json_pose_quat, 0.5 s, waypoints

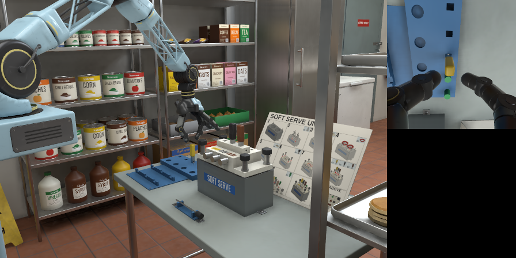R 835 145 142, 6 -2 -100, 98 -20 6, 30, tips 0 -28 176, 30 125 157, 0 25 178, -30 125 156. Base. Camera -203 -892 527, 69 68 -23, 70 -72 -3
{"arm": {"position": [0.835, 0.145, 0.142], "rotation": [0.026, 0.776, 0.630, 0.017], "gripper": 0.030, "thumb": [0.000, -0.028, 0.176], "index": [0.030, 0.125, 0.157], "middle": [0.000, 0.025, 0.178], "ring": [-0.030, 0.125, 0.156]}, "base": [0.000, 0.000, 0.000]}

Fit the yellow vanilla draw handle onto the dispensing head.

{"arm": {"position": [0.834, 0.144, 0.120], "rotation": [0.024, 0.773, 0.634, 0.023], "gripper": 0.029, "thumb": [0.000, -0.027, 0.176], "index": [0.030, 0.124, 0.157], "middle": [0.000, 0.024, 0.178], "ring": [-0.030, 0.125, 0.157]}}
